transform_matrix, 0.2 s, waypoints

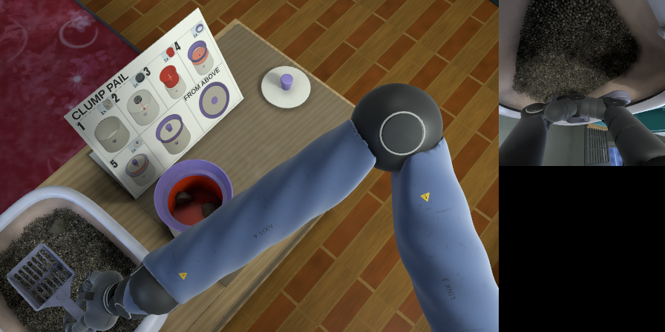R 773 161 149, 45 45 -77, -70 72 1, 0, tips 0 -3 165, 15 -28 117, -15 32 178. Base. Camera 444 -28 1173, 30 -26 -92, -65 -76 0
matrix: -0.556 -0.699 0.450 0.773 -0.537 0.715 0.448 0.161 -0.635 0.007 -0.772 0.149; gripper: 0.000; thumb: 0.000 -0.003 0.165; index: 0.015 -0.028 0.117; middle: -0.015 0.032 0.178
base: 0.000 0.000 0.000

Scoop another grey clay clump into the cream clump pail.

matrix: -0.474 -0.695 0.541 0.789 -0.532 0.715 0.453 0.131 -0.701 -0.073 -0.709 0.150; thumb: 0.000 0.003 0.162; index: 0.015 -0.027 0.116; middle: -0.015 0.014 0.173
base: 0.000 0.000 -0.004
